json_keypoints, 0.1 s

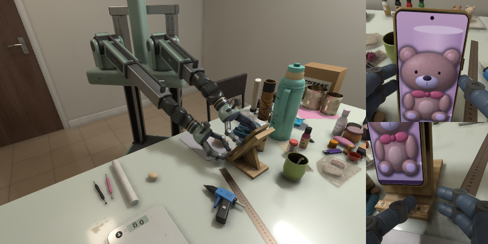R 546 538 37, 38 82 -42, 86 -48 -16, 26, tips 0 -22 145, 12 21 147, -12 21 147. L 554 614 123, 60 63 -49, 72 -69 -1, 76, tips 0 49 145, 12 -45 146, -12 -45 146. Camera 1184 501 546, -85 -17 -51, -18 98 -3
{"right": {"points": [500.8, 438.7, 87.9, 526.1, 548.6, 40.9, 566.1, 526.5, 33.6], "thumb": [0.0, -22.1, 145.4], "index": [11.5, 21.2, 146.8], "middle": [-11.5, 21.2, 146.8]}, "left": {"points": [481.7, 538.9, 181.9, 588.5, 581.0, 122.5, 519.3, 647.7, 123.0], "thumb": [0.0, 48.6, 145.1], "index": [11.5, -44.7, 146.3], "middle": [-11.5, -44.6, 146.3]}}

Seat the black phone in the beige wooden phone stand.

{"right": {"points": [500.8, 438.7, 88.0, 525.9, 548.6, 41.0, 566.2, 526.4, 33.7], "thumb": [0.0, -22.4, 145.5], "index": [11.5, 21.3, 147.0], "middle": [-11.5, 21.3, 147.0]}, "left": {"points": [481.5, 538.8, 182.3, 582.9, 586.1, 123.0, 524.5, 642.4, 123.4], "thumb": [0.0, 23.6, 142.1], "index": [11.5, -25.8, 144.4], "middle": [-11.5, -24.6, 144.3]}}
